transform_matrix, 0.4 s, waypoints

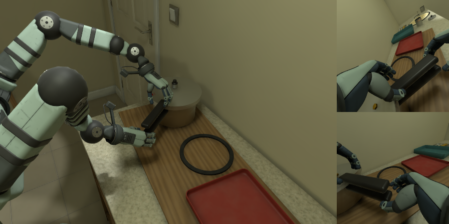R 514 -5 131, 58 58 -57, 65 -75 -10, 44, tips 13 11 104, 18 68 105, 3 68 105, -10 68 102. L 601 74 183, -9 -22 -97, -65 75 -11, 44, tips 13 -11 104, 18 -67 105, 3 -68 105, -10 -68 102. Base. Camera 324 -600 712, 33 71 -62, 90 -43 0
right matrix: 0.486 0.652 0.582 0.514 0.314 -0.752 0.580 -0.005 0.815 -0.099 -0.570 0.131; gripper: 0.044; thumb: 0.013 0.011 0.104; index: 0.018 0.068 0.105; middle: 0.003 0.068 0.105; ring: -0.010 0.068 0.102
left matrix: -0.755 -0.650 -0.087 0.601 -0.623 0.752 -0.216 0.074 0.206 -0.109 -0.973 0.183; gripper: 0.044; thumb: 0.013 -0.011 0.104; index: 0.018 -0.067 0.105; middle: 0.003 -0.068 0.105; ring: -0.010 -0.068 0.102
base: 0.000 0.000 0.000

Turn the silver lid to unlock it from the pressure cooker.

right matrix: 0.487 0.653 0.581 0.529 0.314 -0.751 0.581 0.011 0.815 -0.100 -0.571 0.116; index: 0.018 0.067 0.105
left matrix: -0.755 -0.650 -0.086 0.602 -0.623 0.752 -0.217 0.074 0.206 -0.110 -0.972 0.164
